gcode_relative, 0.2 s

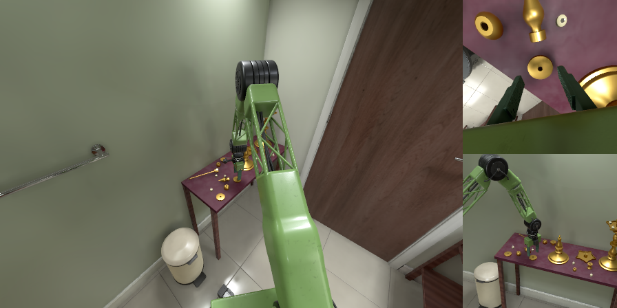R 827 20 746, 0 -1 -100, 99 16 0, 64. Base. Head -9 35. Camera 27 182 1504, 81 -12 -58, -15 -99 0

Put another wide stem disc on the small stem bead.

G91 G1 X-0.2 Y0.0 Z-8.1
